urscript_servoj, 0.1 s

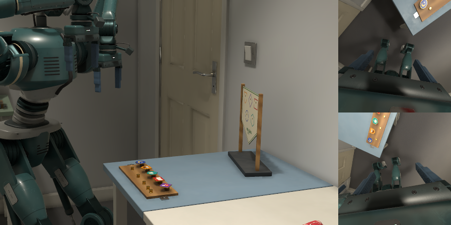R joints 135 47 -105 110 -56 97 -119, 371 -189 356, 0 0 -100, 0 -100 0, 110. L joints 161 9 -134 128 -27 48 -118, 282 61 251, 0 0 -100, 0 -100 0, 110. Torso joints 364. Base. Camera 1353 -1389 522, -48 85 -20, 87 49 1
servoj([2.3507, 0.8154, -1.8338, 1.9194, -0.9725, 1.6968, -2.0701]) # right
rq_move(0) # right
servoj([2.8073, 0.1632, -2.3381, 2.2356, -0.4798, 0.8380, -2.0529]) # left
rq_move(0) # left
set_torso([0.364])
set_base([0.000, 0.000, 0.0000])

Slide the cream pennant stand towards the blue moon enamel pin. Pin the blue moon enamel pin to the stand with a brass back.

set_base([0.003, -0.029, 0.0390])
